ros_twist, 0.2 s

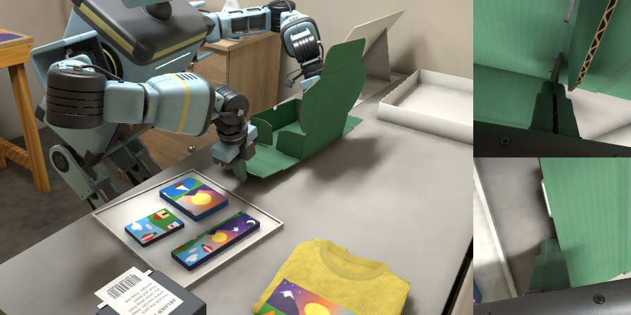R 479 -181 24, 7 25 -97, 21 94 26, 0. L 579 208 55, 51 -19 -84, 22 97 -8, 2. Base. Camera 859 -1009 591, -37 79 -49, 90 44 3

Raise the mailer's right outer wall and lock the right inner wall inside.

right_twist: {linear: {x: 0.007, y: 0.030, z: 0.094}, angular: {x: 0.91, y: -0.20, z: 0.00}}
right_gripper: {position: 0.000}
left_twist: {linear: {x: -0.001, y: -0.005, z: -0.001}, angular: {x: 0.17, y: 0.00, z: -0.02}}
left_gripper: {position: 0.000}
cmd_vel: {linear: {x: 0.000, y: 0.000}, angular: {z: 0.00}}
